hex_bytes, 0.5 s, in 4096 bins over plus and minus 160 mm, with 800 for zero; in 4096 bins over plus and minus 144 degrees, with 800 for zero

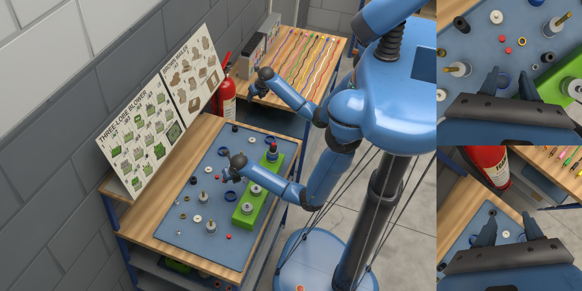R 164 1329 1642, -17 91 39, 91 0 41, 55. L 35 1451 1212, -14 91 40, 95 0 32, 44. Base. Camera 1557, -1 71 70, 100 2 0

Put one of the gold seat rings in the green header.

8008008008008008006A39A18B09DE7F67AD818894800800800
